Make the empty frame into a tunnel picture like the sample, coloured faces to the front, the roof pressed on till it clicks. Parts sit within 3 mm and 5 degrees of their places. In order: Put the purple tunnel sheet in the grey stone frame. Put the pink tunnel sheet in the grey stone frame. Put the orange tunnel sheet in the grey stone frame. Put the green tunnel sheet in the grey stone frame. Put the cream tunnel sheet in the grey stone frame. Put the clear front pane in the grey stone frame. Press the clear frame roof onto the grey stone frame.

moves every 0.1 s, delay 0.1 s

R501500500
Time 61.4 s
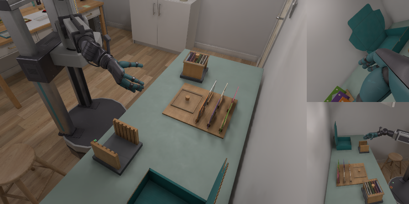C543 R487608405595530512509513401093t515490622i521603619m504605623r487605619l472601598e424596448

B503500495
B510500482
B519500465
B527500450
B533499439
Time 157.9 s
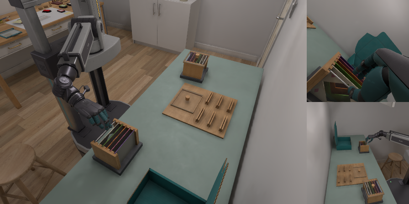C543 R454645372534588468579455459036t515523622i524576624m506573623r492529572l481530571e411612421

R560494518502500501500i500499499r500501503l501502500
R560498521502500503500i500498500r500501503
R559499526502500503500i500498500
R557499530503500503500r499501503
R555499533504500504500r499501503
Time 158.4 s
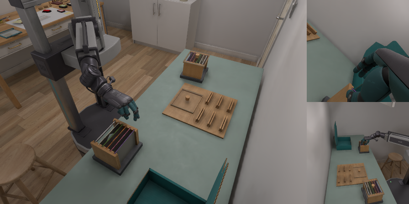C543 R482643383530591471581459457038t515521622i524575623m507574623r492531575l481532571e436608430

R554500534504500505500
R553500536504500505500
R553499537504500505500
R551499538504500506500
R551500539505500506500
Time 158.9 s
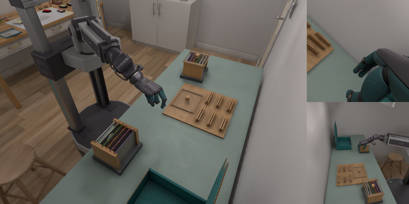C543 R512643404520596478584472454038t515521622i524574623m507574623r491531578l481532571e462603444

R549499540505500506500
R547499542505500506500
R543500546505500506500
R540501548505500506500
R538503549505500506500
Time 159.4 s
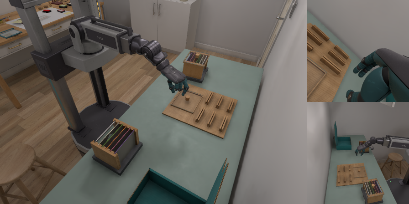C543 R533643425509598485586485451038t515521622i524574623m507574623r491531578l481532571e485599459

R534510547505500506500
R526528539505500506500
R518544527504500505500
R510546514503500504500
R505539506502500502500
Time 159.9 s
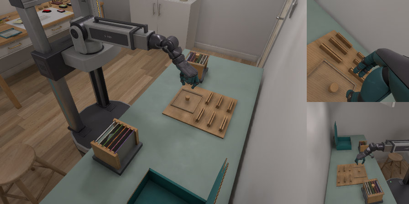C543 R547658446498600493587498450038t515521622i524574623m507574623r491531578l481532571e500608471

R501527501502500501500
R500517500
R500508499
hold
hold
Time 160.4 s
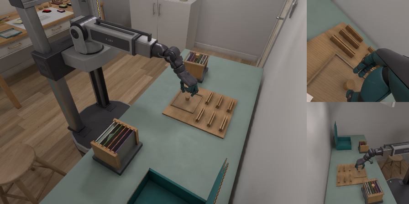C543 R547667446497600494587500450038t515521622i524574623m507574623r491531578l481532571e501615471

hold
hold
hold
R500500498
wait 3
R500513498t500504500i500496500m500496500
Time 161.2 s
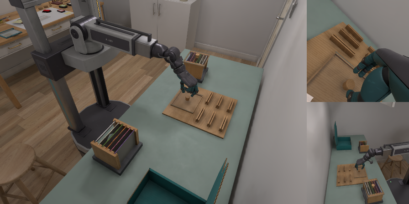C543 R547667446497600494587500450038t515521622i524574623m507574623r491531578l481532571e501615470

R501524497500500501500t500506499i500497500m500497500r500500499
R501522497t501518495i499491499m499492498r500499496l501500497
R500513499t499501500i500499500m500498500r500500499l501500500
R500506499r500500501
Rt499492502m500502501
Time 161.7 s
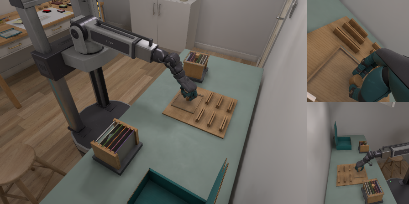C543 R547675445496600494587500450026t515528621i523569623m506569623r491531577l481532570e501622470

Rt500496500i500501500r500500501
Rt500499500
Rt501509500i497492500m498492500
Rt501510500m498490500
Ri498492499
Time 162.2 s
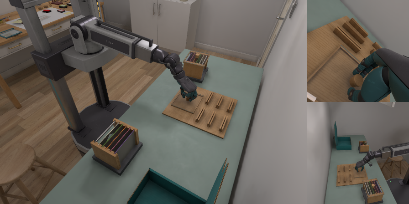C543 R547675445496600494587500450019t516531622i521565623m504564623r491531578l482532571e501622470

Ri499490498
Rt501507499i500488497m500494499
Rt501510499i500490498m500492498
Rt502514497i500489497m500492497
Rt502518495i500489497m500492496
Rt502521493i499487497m501492496
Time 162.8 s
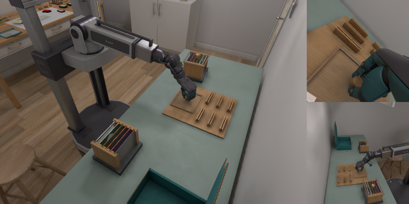C543 R547675445496600494587501450014t516532623i522561622m504561623r491531578l482532571e502622470

Rt503523491i499488497m501492496
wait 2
R500495499
R500488499
R500477499
R498466498
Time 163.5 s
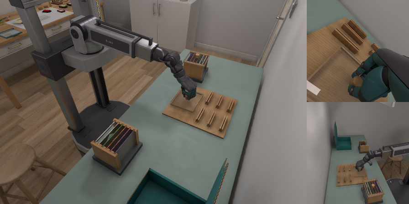C543 R547668445496600494587500450013t516532623i522560622m504560623r491531578l482532571e501618470

R491455492
R484449484
R474454475
R465462467
R459473461
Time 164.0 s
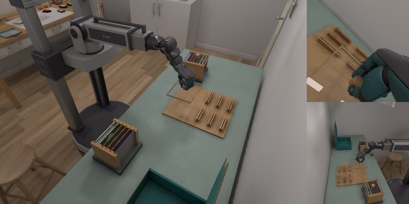C543 R537647436497600494587500450013t516532623i522560622m504560623r491531578l482532571e492599462

R456482457
R455490456
R455495456499500500500
R454498456
R454500456
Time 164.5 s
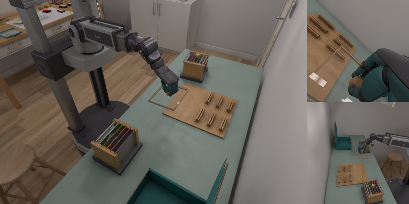C543 R511642411497600494587499451013t516532623i522560622m504560623r491531578l482532571e472595445

R454500456
R454501456
R455500456
R455500456
R454500456500501500500
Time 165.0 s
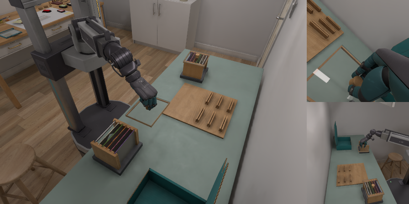C543 R489642391497600494587499451013t516532623i522560622m504560623r491531578l482532571e452595426

R454500456
R455500457
R457501458
R463502464
R471502472
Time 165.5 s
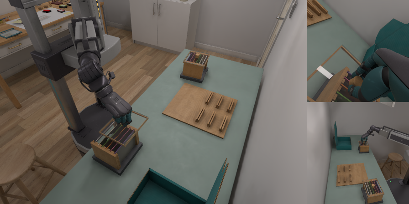C543 R466642369498600495587499450013t516532623i522560622m504560623r491531578l482532571e434595406

R482503482
R490505490
R496504495
R499501498
hold
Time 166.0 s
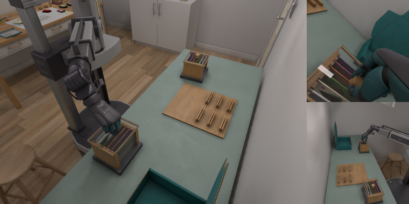C543 R460644363498600494587499450013t516532623i522560622m504560623r491531578l482532571e429596401

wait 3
R501500501
R502500501
R502500501
hold
hold
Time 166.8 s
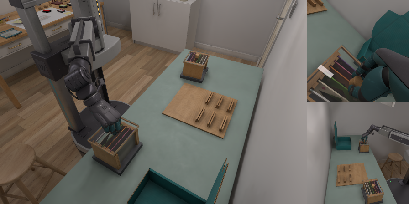C543 R460644364498600494587499450013t516532623i522560622m504560623r491531578l482532571e429596401

hold
R501501500500499502500
R503502499500497505500
R503504499500497506500
R502504499
R501505500500499501500
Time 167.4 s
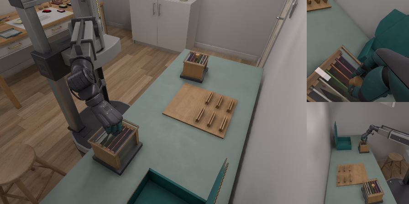C543 R460646364492599494588505453013t516532623i522560622m504560623r491531578l482532571e432596400

R502505500
R502505500
R501505499
R501506500
R501504500
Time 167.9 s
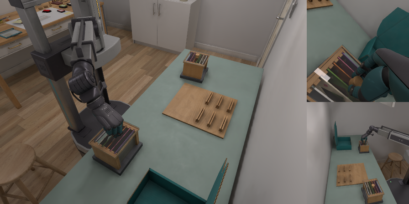C543 R460648363492599494588504453013t516532623i522560622m504560623r491531578l482532571e432599400

R501500500
Rt499505498i498500500m501499500
Rt498507497i497500500
Rt499510496i496499500
Rt499514494i497497499m501497499
R500500499t500517493i500494499m501496498
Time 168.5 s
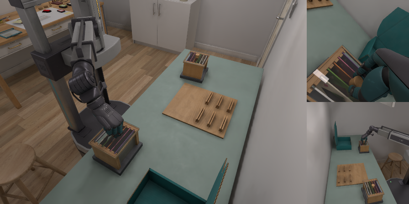C543 R460648364492599494588504453015t515532622i518563623m504562624r491531578l482532571e432599400

Rt500519492i502492498m500494497
R500503499
R501507499
R501509500t497503500i500496499m500498500
R501511500t497506500i500491498m500497500
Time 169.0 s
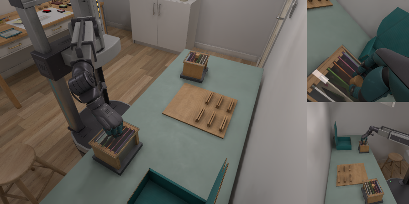C543 R460649364492599493588504453014t515533622i521562622m504562623r491531578l482532571e432599400

R501512499t497508500i501492499m500495500
R500510499t497510499i501491498m501494499
R500506499t497513498i501489497m501493498
R500501498t497515497i499487497m501492497
R500498499
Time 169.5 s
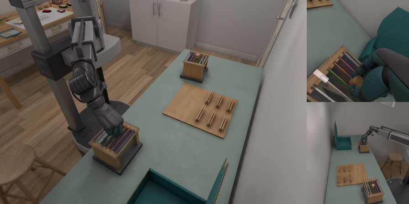C543 R460648364491599494588505453013t515532624i523560622m504561624r491531578l482532571e432599400

R500496499
Rt496506495i497501500m500498498
Rt497508492i496501500m500497497
Rt496506491
Rt498511489i497497499m501494496
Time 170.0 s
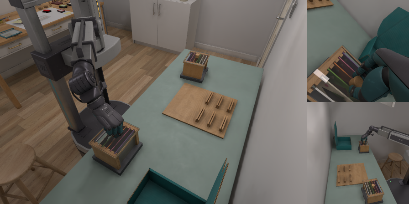C543 R460649364492599494588505453017t514530620i519563623m504562623r491531578l482532571e432598400

Rt498510493i499497499m501495497
R500497499t500505500i500499500m500499500
Rt500501503i501500500m500501501
Rt500500502i501500500
Rt500500501i501500500m500501500
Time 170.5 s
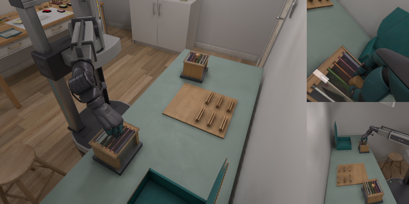C543 R460648363492599494588504453020t515529621i520565623m504564623r491531578l482532571e432598400

Rt500499500i500501500
Rt500498500i499503500m499503500
Rt500494500i500507500m500507500
Rt500491500i502511499m501510500
R501498500i503509499m502509499
R501495500i503505500
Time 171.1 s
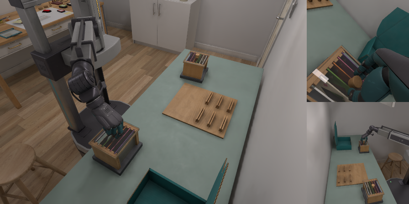C543 R460648363492599494588505453036t515522622i521573623m504572623r491531578l482532571e432598400

R501491500
R501487500m501501500
R501484500500500499500i501500500
R500482500498500497500
R498480501495500491500
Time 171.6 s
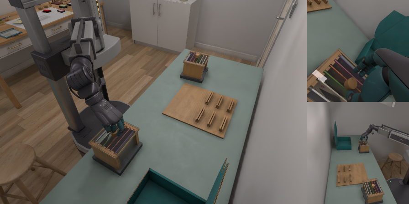C543 R460641363493600494588503453042t515519622i523576623m506576623r491531578l482532571e431592401

R497480502491500485500
R495481503489500480500
R494482504487500478500
R492483505487501477500
R491484505487501478500
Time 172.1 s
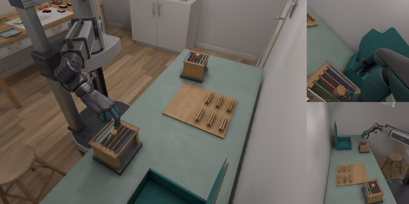C543 R459630365527593474582464456042t515519622i524576623m506576623r491531578l482532571e417596411

R490483505489500481500
R491484504492500486500
R494488503496500492500
R497492502
R499496501
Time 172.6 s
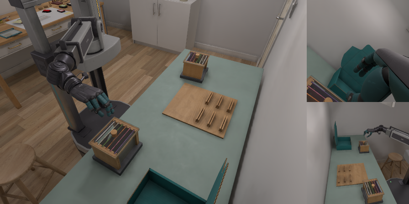C543 R455622366545581463572442462042t515519622i524576623m506576623r491531578l482532571e408599417

hold
hold
hold
hold
hold
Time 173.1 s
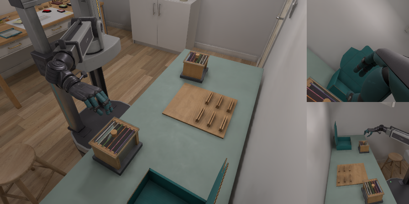C543 R455622367545581463572442462042t515519622i524576623m506576623r491531578l482532571e408599417

R502500500
hold
hold
hold
hold
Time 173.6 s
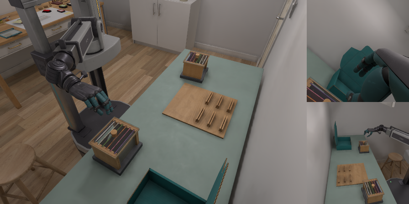C543 R455622367545581463572442462042t515519622i524576623m506576623r491531578l482532571e408599417

done
